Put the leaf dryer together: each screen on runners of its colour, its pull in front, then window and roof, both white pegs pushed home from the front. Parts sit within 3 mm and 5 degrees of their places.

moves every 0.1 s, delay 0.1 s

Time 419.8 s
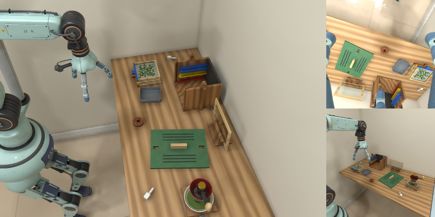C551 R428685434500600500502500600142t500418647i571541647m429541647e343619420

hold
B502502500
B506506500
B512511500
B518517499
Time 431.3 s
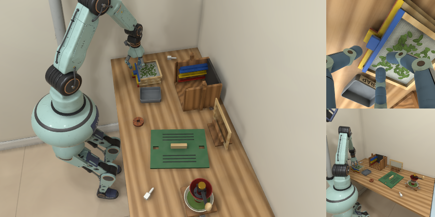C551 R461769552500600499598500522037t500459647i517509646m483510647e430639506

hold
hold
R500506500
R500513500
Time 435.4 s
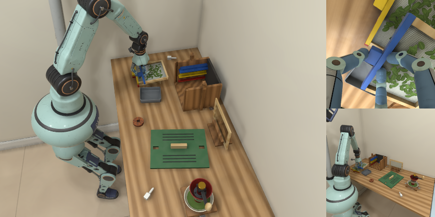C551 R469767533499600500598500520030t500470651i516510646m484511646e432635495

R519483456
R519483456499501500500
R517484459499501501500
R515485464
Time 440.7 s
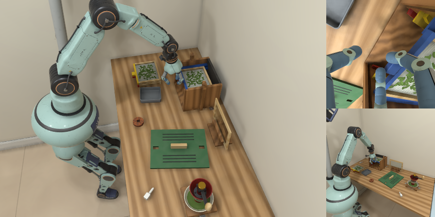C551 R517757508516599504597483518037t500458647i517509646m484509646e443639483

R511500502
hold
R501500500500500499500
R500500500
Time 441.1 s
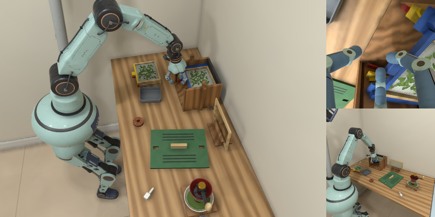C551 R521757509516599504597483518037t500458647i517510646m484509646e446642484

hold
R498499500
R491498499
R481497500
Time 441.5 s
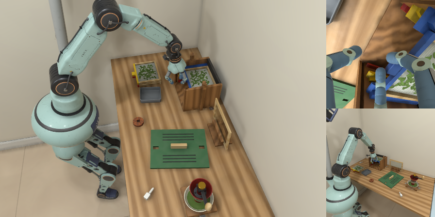C551 R520757509517599504597483518037t500458647i517510646m484509646e446641484

R468498507500500502500
R458500517499500503500
R452504526499500504500
R450508533499500505500
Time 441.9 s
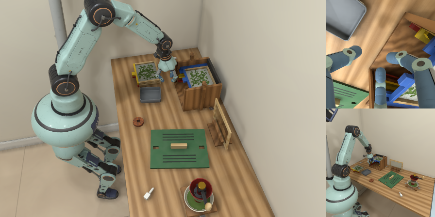C551 R505757514514599503597485518037t500458647i516510646m484509646e439637484

R452510536499500505500
R453511538499500505500
R453512539500499504500
R454513539500500504500
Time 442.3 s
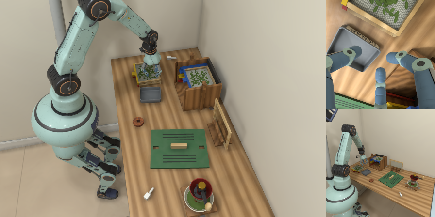C551 R484761529508600501598492519037t500458647i517510646m484509646e434635491

R455513540500500505500
R457513539500500505500
R462512535500500504500
R471510528500500503500
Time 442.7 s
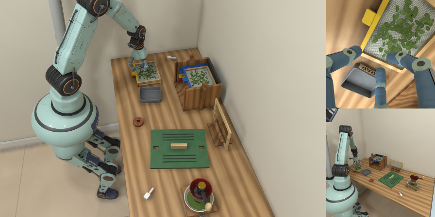C551 R465766546503600500598497519037t500458647i517510646m484509646e431636501

R481512519
R491513509
R497509503
hold
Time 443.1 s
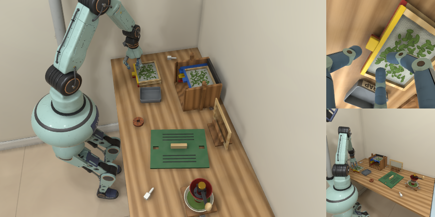C551 R458771553501600500598499519037t500458647i517510646m484509646e430640508

R500500500500500501500
hold
hold
R500506500
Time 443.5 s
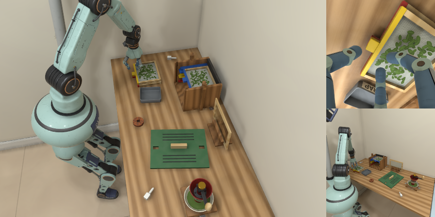C551 R458772553500600500598500519037t500458647i517510646m484509646e431640508

R501513499500499500500
R501520499
R501523499
R501521500
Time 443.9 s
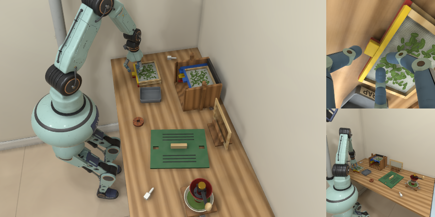C551 R458778553500600500598500519037t500458647i517510646m484509646e433643511

R500515500
R500508500
hold
Rm500500501
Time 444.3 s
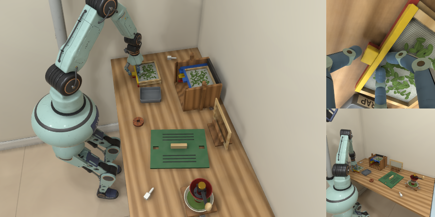C551 R459783553500600500598500519037t500458647i516509646m484509646e435647514

Ri501500501
Rt500511500m499501501
Rt500507504
Rt500513501m498502501
Rt500512501i501500501m497502501
Rt500516499
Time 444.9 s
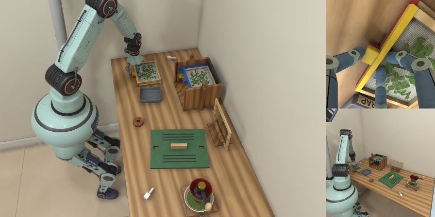C551 R458783553500600500598500519034t500464650i517510647m484510647e435647514

Rt500516498m497500501
Rt500517496i501497500m498498500
Ri501494499m499494500
hold
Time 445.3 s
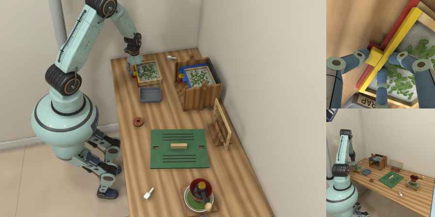C551 R458783553500600500598500519032t500472650i517513647m483513647e435646514

hold
R501492499i500495499m501495499
R502483497i500492498m501492498
R508476487i499489497m502488496
R514473476i498486496m503485495
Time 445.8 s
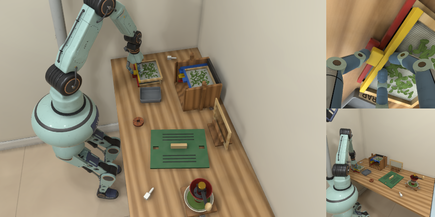C551 R459778552500600500598500520031t500472650i517513647m483514647e434644512

R519476464i497485496m504485495
R521482456i496485495m504485494
R522488452
R522492451
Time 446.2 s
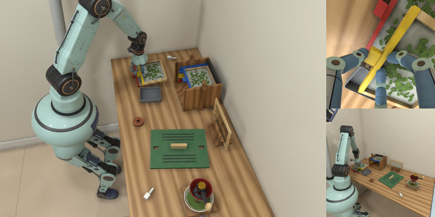C551 R466770538500600500598500519030t500470651i517510647m484510646e433637499

R522493450499501499500
R521493451
R521494452
R519495457
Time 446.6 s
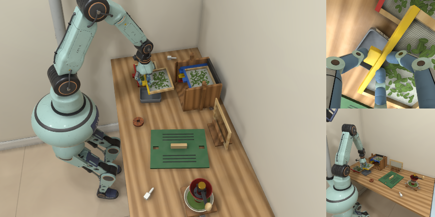C551 R476766514500600501598500519030t500469651i517509646m484509645e433633487

R515497467
R510498478
R505499490
R501499497
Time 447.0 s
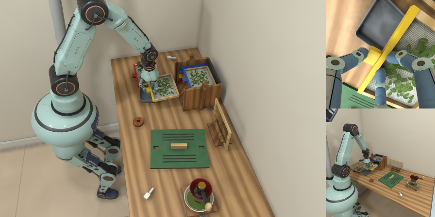C551 R482765501500600500598500519030t500469651i517509646m484509645e434633481

hold
hold
R506501502501501501500
R512503503502501502500
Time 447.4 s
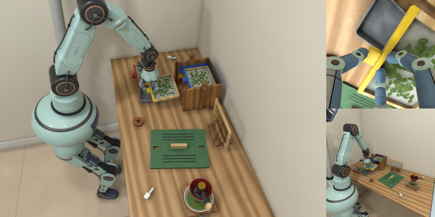C551 R482765501500600500598500518030t500469651i517509646m484509645e434633481

R518503504502501502500
R522502505
R526501506
R528502506
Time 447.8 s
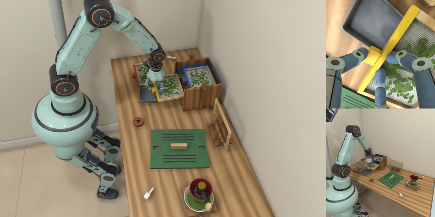C551 R490766503497600502598502517030t500469651i517509646m484509645e439636482

R531502506
R533501506
R532501506
R532501507
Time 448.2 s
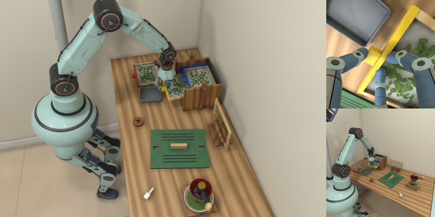C551 R504766505497600502598502517030t500469651i517509646m484509645e447642484

R531501507
R529500506
R523500504
R516501503
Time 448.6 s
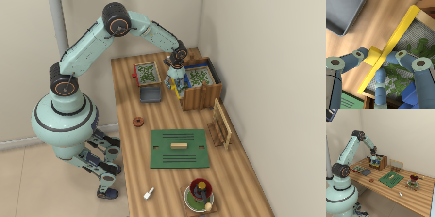C551 R517767508497600502598502517030t500469651i517509646m484509645e454649486

R508501502
hold
hold
hold
Rt500487499i500501501m500500501
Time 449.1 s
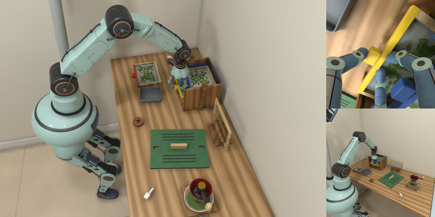C551 R520767509498600502598502517030t500469651i517509646m484509645e456652486

Rt500489498i499502501m500500501
Rt500491497i499503502m500501500
Rt500487498i499503502
Rm500501499
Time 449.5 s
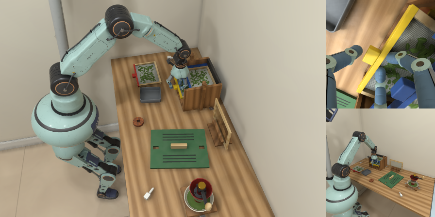C551 R520767509498600502598502517037t500458649i516510647m484509646e456652486

Rt500492501i501502501m500500499
Rt500498501i502501499
Ri504500498m500499500
Ri506500499
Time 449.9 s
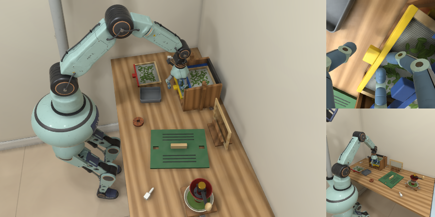C551 R520767509498600502598502517043t500449649i516511647m484510645e456652486

Ri506499498
Ri502499500
Ri498499500
R500499500i496500501
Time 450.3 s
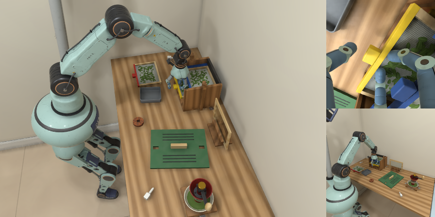C551 R520767509498600502598502517045t500449649i521509646m484509645e456652486

R500493500t500502500i496500501
R499487500t500504499i497500501m500500501
R493488499500500497500t500506498
R485493497500499494500t500506498
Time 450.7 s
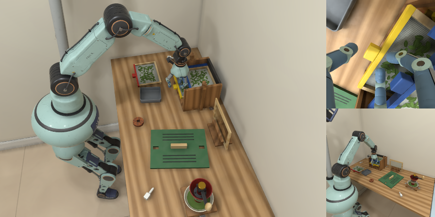C551 R520764509498600502598501517041t500452649i517510647m484509646e455650486

R477497496501499490500t500505499
R473502496501499488500
R476508497501500490500
R486513498500500494500i501500500
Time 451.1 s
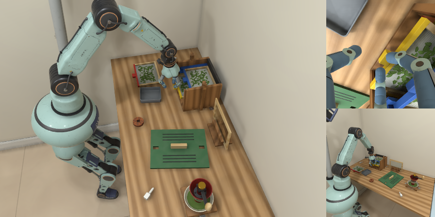C551 R510763507513599503597486519037t500458647i516509647m484509646e445641484

R500513500
R512509502
R522505504
R527502505
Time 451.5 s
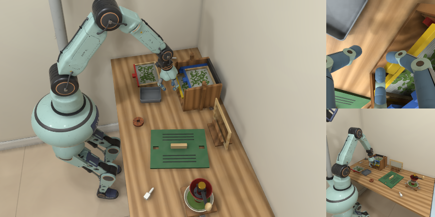C551 R510768507517599503597483518037t500458647i517509647m484509646e446641484

R524500504m500501501
R518500503i499501499
R510500502
Ri500501500
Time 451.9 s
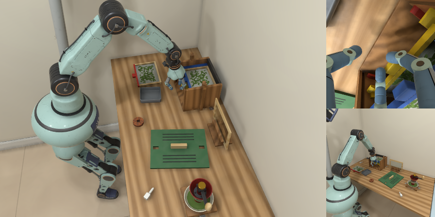C551 R521768509517599503597483518037t500458647i516509646m483509647e451646486

hold
hold
R491498499
R480496499
R467495506500500501500
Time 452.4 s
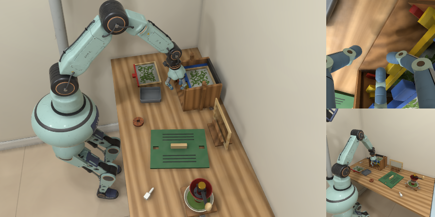C551 R520768509517599503597483518038t500458647i517510647m483510647e450646486

R458495515500500502500
R453496525499500503500
R451498533499500504500
R452500537500500504500
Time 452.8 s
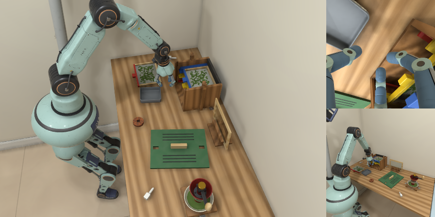C551 R506766513515599503597484518038t500458647i517510647m484510647e442639488

R453501539500500505500
R454502541499500505500
R455503542499500505500
R456505541500500505500
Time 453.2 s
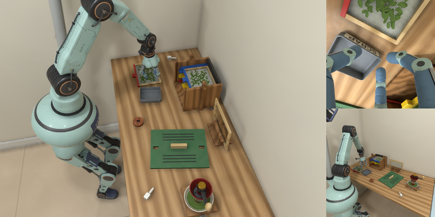C551 R482766531509600501598491519038t500458647i517510647m484510647e435637495

R456507541500500505500
R460511535500500505500
R467514528500500504500
R479516517500500503500
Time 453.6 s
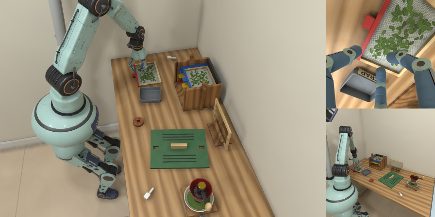C551 R466769547504600500598496519038t500458647i517510647m484510647e431638505

R490516508
R497510502
hold
hold
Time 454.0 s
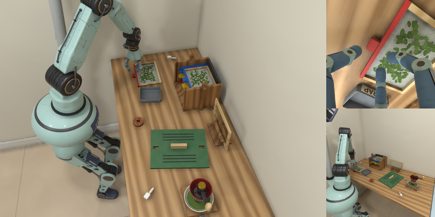C551 R458775553500600500598500519038t500458647i517510647m484510647e432642510

hold
R501506500
R501513500
R501520500500499500500
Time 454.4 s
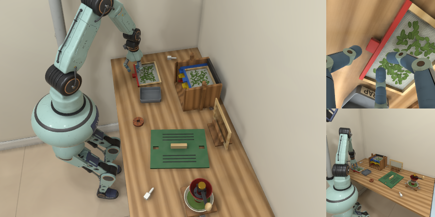C551 R458777553500600500598500519038t500458647i517510647m484510647e432642511

R501523500
R501521499
R501515499
R500507500
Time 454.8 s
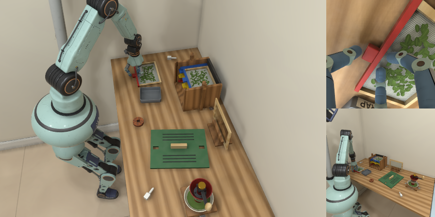C551 R459786553500600500598500519038t500458647i517510647m484510647e436648515

hold
hold
Ri500499500m499500500
Rt500511500
Rt500507504
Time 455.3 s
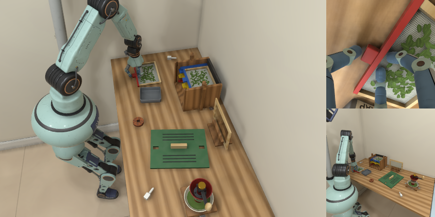C551 R459787553500600500598500519037t500458647i517510647m484509647e437649516

Rt500514500m498500499
Rt500514500
Rt500519497m499500500
Rt500519496
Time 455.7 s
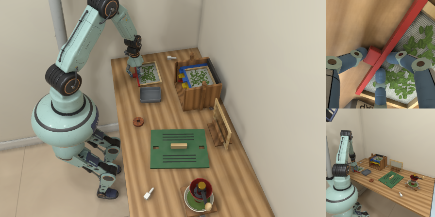C551 R459787553500600500598500519032t500468650i516511647m482511646e437649516

Rt500521494i501497500m501497501
Ri501493500m502493501
hold
Ri500494499m501494499
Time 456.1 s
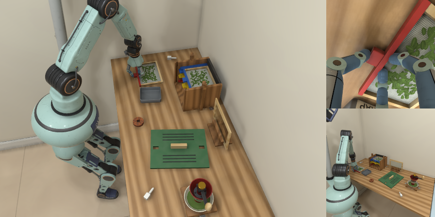C551 R459786553500600500598500519031t500473650i516514647m483514647e437649515

R500502500500500501500i500490498m500491498
Ri499486496
Ri497485495
R500500500i496484495
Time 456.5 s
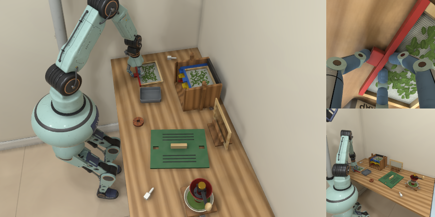C551 R459786553500600500598500519031t500473650i517514647m483514647e437649515

R500492499i494484495
R501482497
R505472486
R510468475
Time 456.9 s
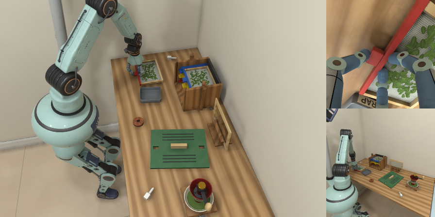C551 R459781552500600500598500519031t500473650i517513647m483514647e435646513

R516473463
R520483455500501499500
R522493451
R522500451
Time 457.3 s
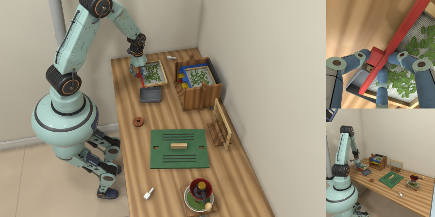C551 R466772535500600501598500518031t500473650i516513647m483514647e433638500

R523503450
R523504450499501499500
R522506453
R520506458
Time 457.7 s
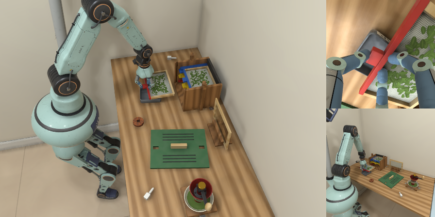C551 R476773513501600501598499518031t500473650i516513647m483514647e437636489

R516504467
R511503478
R506502489
hold
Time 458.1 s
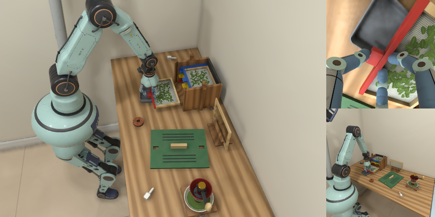C551 R481775501501600501598499518031t500473650i516513647m483514647e441637483

hold
hold
R505499503499501499500
R511499505498502499500
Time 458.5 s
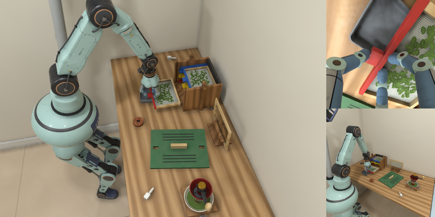C551 R482775500501600500598499517031t500473650i516513647m483514647e441637483

R518500505
R523502505
R526503505
R528503506500500499500
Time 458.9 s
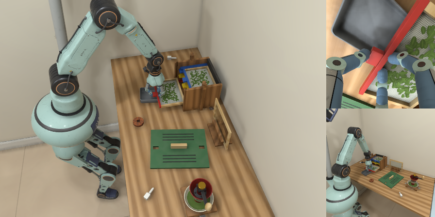C551 R490775503501600498599499516031t500473650i516513647m483514647e444640485

R530503506
R532503506
R532503506
R531502507
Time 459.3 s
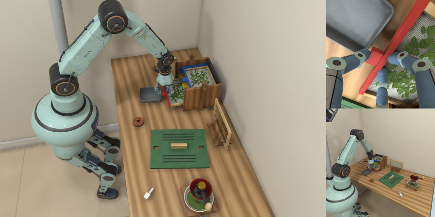C551 R504777505502600498599499516031t500473650i516513647m483514647e450646486

R530501507
R527501506
R521501504
R515501503
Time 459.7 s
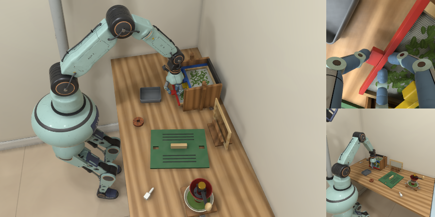C551 R516777508502600498599499516031t500473650i516513647m483514647e457653488

R508500501
hold
hold
R500500500
